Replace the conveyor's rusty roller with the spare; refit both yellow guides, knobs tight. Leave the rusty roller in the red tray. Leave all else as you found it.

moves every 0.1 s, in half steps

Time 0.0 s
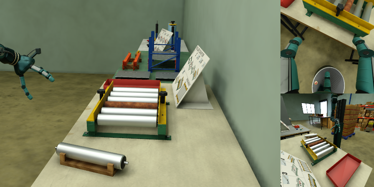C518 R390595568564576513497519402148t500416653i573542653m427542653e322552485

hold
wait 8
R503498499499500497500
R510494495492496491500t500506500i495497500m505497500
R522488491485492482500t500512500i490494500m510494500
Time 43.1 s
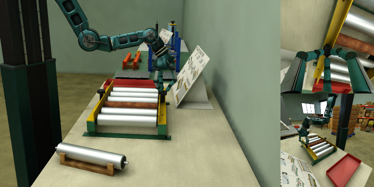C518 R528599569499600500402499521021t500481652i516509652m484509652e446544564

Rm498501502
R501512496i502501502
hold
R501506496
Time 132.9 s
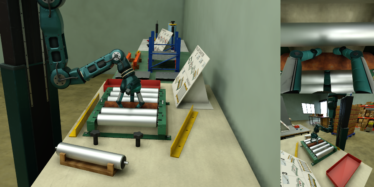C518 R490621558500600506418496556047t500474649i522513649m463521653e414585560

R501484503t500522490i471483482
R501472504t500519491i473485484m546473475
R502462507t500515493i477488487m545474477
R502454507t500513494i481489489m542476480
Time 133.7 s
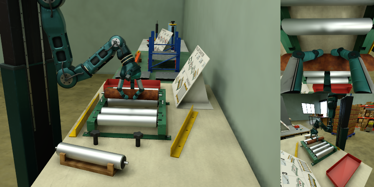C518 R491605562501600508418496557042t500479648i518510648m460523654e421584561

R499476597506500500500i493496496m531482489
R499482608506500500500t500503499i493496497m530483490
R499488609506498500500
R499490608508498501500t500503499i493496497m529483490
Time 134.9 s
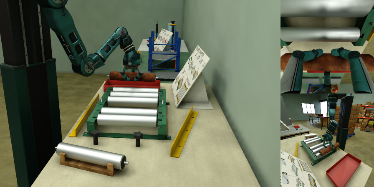C518 R490605630501598519417490554043t500478649i518511648m460523654e434577586

R498518605509500499500
R499522603509500499500
R499524603509500499500
R499524603509500499500
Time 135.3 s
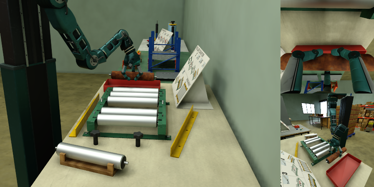C518 R489610653501597524417487554043t500478649i518511648m460523654e437571597

R500524599
R501524591506500500500
R502516568506500500500
R502510545506500500500
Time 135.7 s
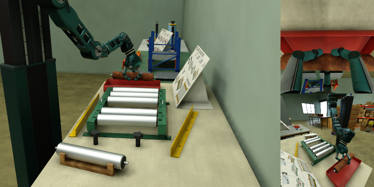C518 R489616671501596527417486553043t500478649i518511648m460523654e440562609

R501502522
R499498508
R501496503503500499500
hold
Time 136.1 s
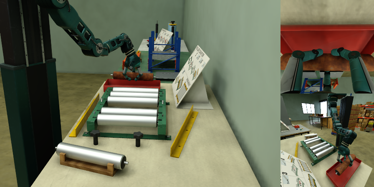C518 R489617676501596529417485553043t500478649i518511648m460523654e440560611

hold
hold
hold
R499494497
hold
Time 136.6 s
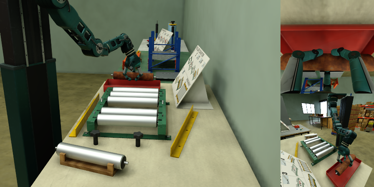C518 R489617676501596529417485553043t500478649i518511648m460523654e440560611

R499494497
hold
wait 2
R498512499
R497528501
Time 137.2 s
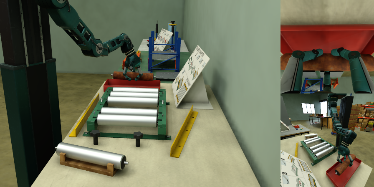C518 R489618675501596529417485553043t500478649i518511648m460523654e440560611

R497542501
R500546500
R499540497
R500526500
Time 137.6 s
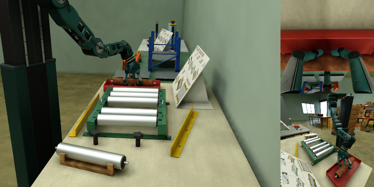C518 R489628676501596529417485553043t500478649i518511648m460523654e441559612

R500516500i494497497m528484490
R498512499
R499506497
hold
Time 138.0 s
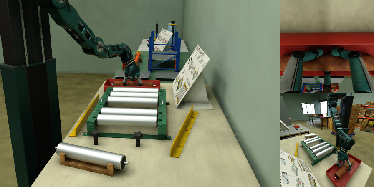C518 R489631676501596529417485553043t500478648i518511648m460523654e441559613

hold
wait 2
R500498500
hold
hold
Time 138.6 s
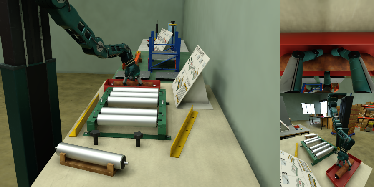C518 R489631676501596529417485553043t500478648i518511648m460523654e441559613

R502500501m529483490
R501500503t500496501i500500499m522487493
Rt500485503i512507503m509495497
R499498502t500477504i520512504m500500499
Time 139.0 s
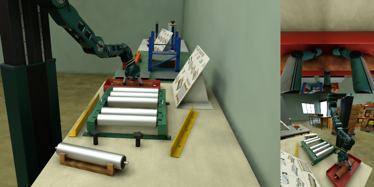C518 R489631676501596529417485553051t500471649i525514650m462522653e441558613

R499498502t500478504i520512504m499501499
Rt500481503i517510502
R499506497t500486501i512507501
R499508497t500490500i509505500
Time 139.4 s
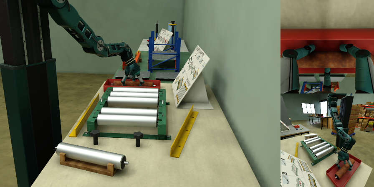C518 R489630677502596530416485553079t500451652i541524652m460523653e441557614

R499508497i507504500
Rt500503500i496498500m505497499
Rt500516498i481489497m517490496
Rt500529494i467481490m530483489
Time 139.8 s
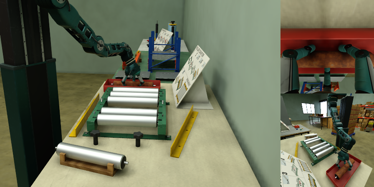C518 R490630677502596530417485553064t500459651i534519651m465520651e442557614

R497504495t500529492i466481486m533481486
R498486493t500514496i481489493m523486492
R498464489t500495501i501501501m508495499
R499442489t500484503i515509503m497502500
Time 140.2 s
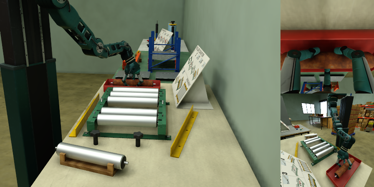C518 R489626675501596529417485553056t500466650i528516650m462522653e441560612

R502432482501500498500t500482503i517510503m495503500
R512440464498504493500t500486502i516509502m494503500
R524458443496510486500t500495500i506504500m496502500
R538466426494514481500t500501500i501500500
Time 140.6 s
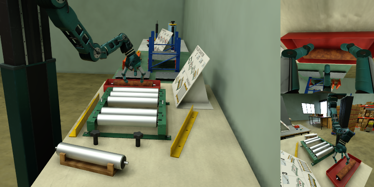C518 R493614666510596528418492557083t500450653i544525653m458524652e439565606

R546468414493516477500t500502500
R548470409494518475500
R547470406494518473500m501500500
R547470406494518473500
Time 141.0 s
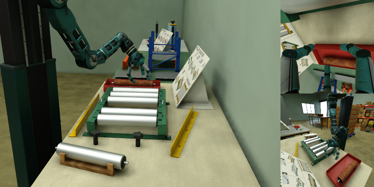C518 R504607647531593521426509567081t500451653i542524653m458524652e436572596

R546472408496518473500
R546472408496518473500
R545474405496518473500
R543474405498518474500
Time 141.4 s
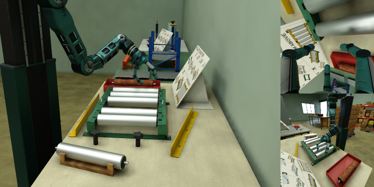C518 R514601627550585514439523576081t500451653i542524653m458524652e433577586

R541476404500518475500
R540476402502518475500
R538478401502518475500
R534480400502516475500
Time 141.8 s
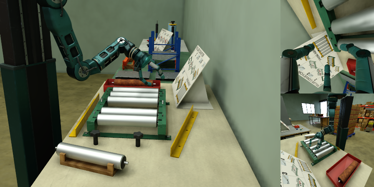C518 R523596605566575508454532583081t500451653i542524653m458524652e430581577

R532482399503516478500
R528484398505516480500
R525486396506516481500
R519488394506516481500
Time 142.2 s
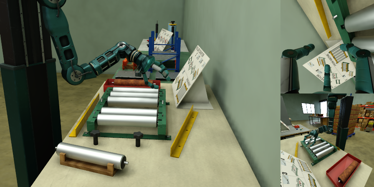C518 R529592583576564503468533589081t500451653i542524653m458524652e425583568

R513490393508516484500
R508492391508516488500
R501496391510516491500
R494500392510516495500
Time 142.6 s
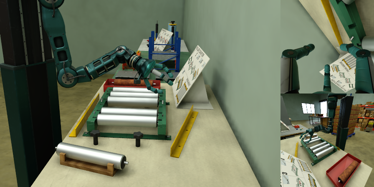C518 R530591559581558499481529594081t500451653i542524653m458524652e420584562

R486502392511516499500
R479504394512516502500
R470506395513516506500
R463510399513516511500
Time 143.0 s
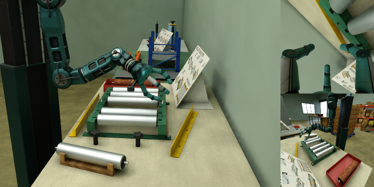C518 R525592537579561495491520598081t500451653i542524653m458524652e416585559

R455512402512514515500
R447516406513516519500
R444518409512516521500
R440518414511516525500
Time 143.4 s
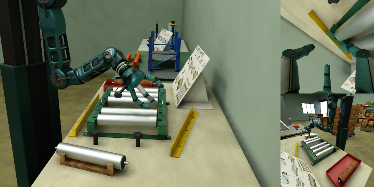C518 R513596517570571494499509600081t500451653i542524653m458524652e416585557

R435520417512516527500
R432522420511516529500
R429524423509516530500
R426524426508516532500
